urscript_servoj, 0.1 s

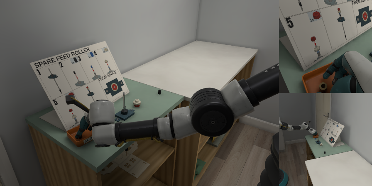R joints 48 -1 30 -47 -50 119, 711 -302 31, 55 7 -83, 12 -99 0, 16, tips 15 25 125, 15 69 125, 6 43 73, -10 40 63, -21 38 58. Torso joints 360. Base. Camera 376 288 524, 15 -88 -46, -99 -17 -1
servoj([0.8374, -0.0197, 0.5233, -0.8272, -0.8647, 2.0703])
rq_move(211)
set_thumb([0.015, 0.025, 0.125])
set_index([0.015, 0.069, 0.125])
set_middle([0.006, 0.043, 0.073])
set_ring([-0.010, 0.040, 0.063])
set_little([-0.021, 0.038, 0.058])
set_torso([0.360])
set_base([0.000, 0.000, 0.0000])

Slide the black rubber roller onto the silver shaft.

servoj([0.7932, -0.0226, 0.6939, -0.7608, -0.9546, 1.9574])
rq_move(212)
set_middle([0.006, 0.044, 0.074])
set_ring([-0.010, 0.040, 0.064])
set_little([-0.021, 0.038, 0.059])
set_base([0.000, 0.000, -0.0001])
